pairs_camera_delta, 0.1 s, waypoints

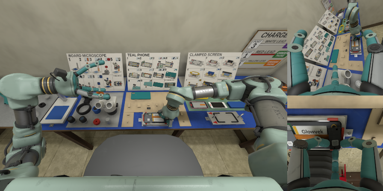R 149 156 612, 0 66 76, 87 37 -32, 25, tips 0 -23 133, 19 11 133, -12 8 130. L -169 -51 400, 90 -10 43, 38 68 -63, 142, tips 0 82 147, 71 -41 147, -71 -41 147. Base. Head 0 49. Camera 599, 0 -66 -75

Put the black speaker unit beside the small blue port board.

R: position x=-2 y=+3 z=+0 rotation rx=-4.5 ry=+1.9 rz=+1.4 grip=-14 thumb thumb_x=+0 thumb_y=+7 thumb_z=-4 index index_x=-6 index_y=-7 index_z=-5 middle middle_x=+2 middle_y=-1 middle_z=-1 | L: position x=+0 y=+0 z=+0 rotation rx=+0.1 ry=+0.0 rz=+0.0 | base forward=+0 left=+0 turn_left=+0.0 | head pan=-0.1 tilt=-0.1
